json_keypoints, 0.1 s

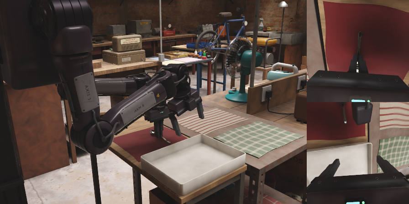R 510 -179 121, 31 0 -95, 95 0 31, 110. L 507 10 16, 0 0 -100, -100 1 0, 6. Base. Camera -176 -902 526, 56 77 -30, 80 -59 -3
{"right": {"points": [473.4, -179.0, 235.5, 448.2, -179.0, 101.4, 572.0, -179.3, 141.2]}, "left": {"points": [507.2, 9.8, 136.1, 494.7, 9.8, 16.1, 520.3, 9.5, 16.2]}, "base": [0.0, 0.0, 0.000]}

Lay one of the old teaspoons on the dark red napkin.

{"left": {"points": [506.8, 9.7, 136.1, 488.0, 9.9, 16.0, 526.6, 9.4, 16.1]}, "base": [0.0, 0.2, 0.000]}
